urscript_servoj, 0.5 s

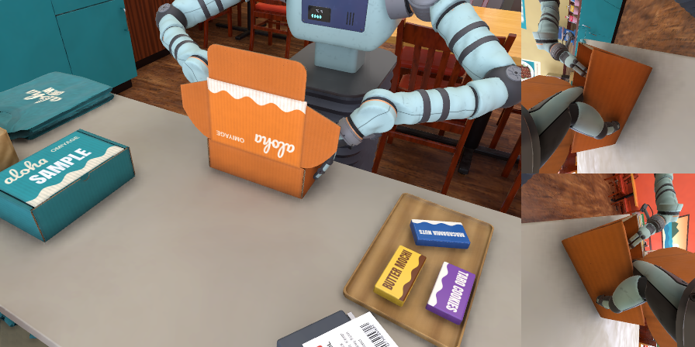R joints 52 55 -58 106 81 -44 -33, 503 -109 832, 46 4 -89, -3 100 3, 6, tips 13 30 104, 17 49 105, 3 49 105. L joints 46 57 -52 108 82 -47 -36, 498 132 830, 46 -4 -89, 2 100 -3, 7, tips 13 -31 104, 18 -50 105, 3 -50 104. Torso joints 232. Base. Camera 1192 371 1373, -70 -38 -60, -48 87 1
servoj([0.9081, 0.9670, -1.0206, 1.8564, 1.4057, -0.7659, -0.5783]) # right
rq_move(235) # right
set_thumb([0.013, 0.030, 0.104]) # right
set_index([0.017, 0.049, 0.105]) # right
set_middle([0.003, 0.049, 0.105]) # right
servoj([0.7971, 0.9880, -0.9028, 1.8817, 1.4358, -0.8129, -0.6360]) # left
rq_move(233) # left
set_thumb([0.013, -0.031, 0.104]) # left
set_index([0.018, -0.050, 0.105]) # left
set_middle([0.003, -0.050, 0.104]) # left
set_torso([0.232])
set_base([0.000, 0.000, 0.0000])

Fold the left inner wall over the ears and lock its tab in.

servoj([0.9052, 0.9658, -1.0201, 1.8571, 1.4020, -0.7632, -0.5793]) # right
rq_move(181) # right
set_thumb([0.013, 0.019, 0.104]) # right
set_index([0.017, 0.060, 0.105]) # right
set_middle([0.003, 0.060, 0.105]) # right
servoj([0.7886, 0.9863, -0.9004, 1.8835, 1.4179, -0.8043, -0.6393]) # left
rq_move(180) # left
set_thumb([0.013, -0.018, 0.104]) # left
set_index([0.018, -0.060, 0.105]) # left
set_middle([0.003, -0.060, 0.104]) # left
